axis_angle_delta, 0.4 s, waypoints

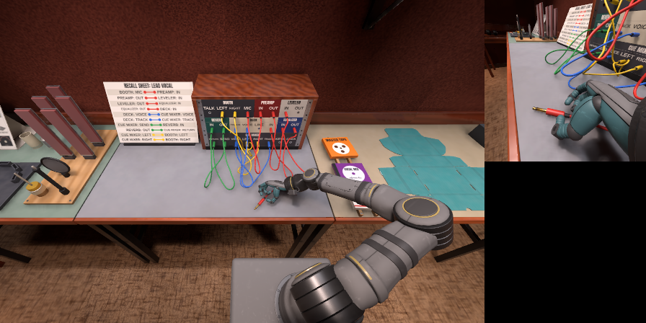R 420 69 18, -40 49 -77, 78 63 -1, 13, tips 14 21 90, 14 57 91, 5 37 62. Base. Head 0 49. Camera 18 158 710, 66 0 -75, 0 -100 0

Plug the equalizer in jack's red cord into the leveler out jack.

position: -0.6 0.7 -2.1; rotation: 0.48 -0.62 -0.62 0.9; gripper: 1.4; thumb: 0.1 0.0 0.0; index: -0.1 0.1 0.0; middle: 0.0 0.0 -0.1
base: 0.0 0.0 0.0
